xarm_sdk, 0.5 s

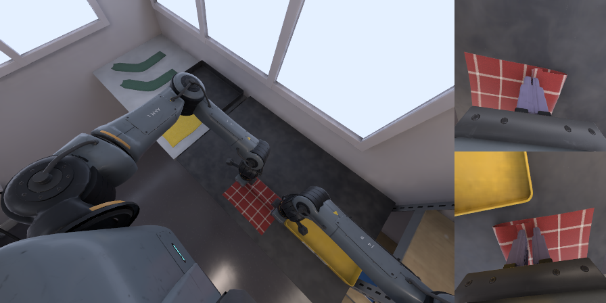R 379 -92 32, -1 0 -100, -100 -3 1, 14. L 376 105 31, 0 0 -100, 100 3 0, 2. Base. Camera 200 41 797, 27 28 -92, 72 -69 0
right.set_servo_cartesian([379.2, -91.8, 31.9, 179.6, 0.1, -88.4])
right.set_gripper_position(124)
left.set_servo_cartesian([375.8, 105.3, 31.4, -179.8, 0.0, 91.5])
left.set_gripper_position(15)
base.move(0.0, 0.0, 0.0)

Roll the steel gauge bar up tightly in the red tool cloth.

right.set_servo_cartesian([365.1, -90.8, 39.2, 178.2, 0.1, -88.4])
right.set_gripper_position(305)
left.set_servo_cartesian([361.6, 105.6, 38.0, -179.5, 0.3, 91.5])
left.set_gripper_position(304)
base.move(0.1, 0.0, 0.0)
